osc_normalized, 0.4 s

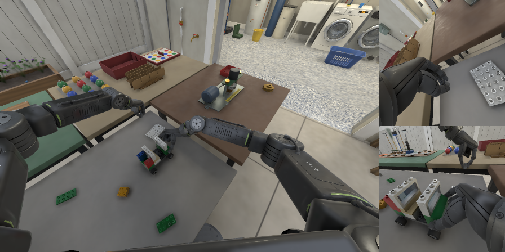R 477 86 812, -50 50 -71, 71 70 -1, 40, tips 13 3 105, 13 74 106, 5 38 53, -9 36 47, -18 35 42. L 665 212 844, 1 1 -100, -92 39 0, 8, tips 13 -28 104, 20 -47 105, 5 -50 105, -8 -36 47, -18 -35 43. Base. Head -4 49. Camera 133 -5 1342, 65 -5 -76, -7 -100 0

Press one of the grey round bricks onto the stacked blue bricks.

[0.000, 0.000, 0.000, 0.000, 0.000, 0.000, 0.37, 0.000, 0.000, 0.000, 0.000, 0.000, 0.000, 0.000, 0.000, 0.000, 0.000, 0.000, 0.000, 0.000, 0.000, 0.000, -0.284, 0.118, 0.346, 0.000, 0.010, -0.453, 1.00, 0.000, 0.000, 0.000, 0.000, 0.007, -0.002, 0.002, 0.007, -0.005, 0.000, 0.000, 0.000, 0.000, 0.000, 0.000, 0.000, 0.000, 0.000, 0.000, 0.000]
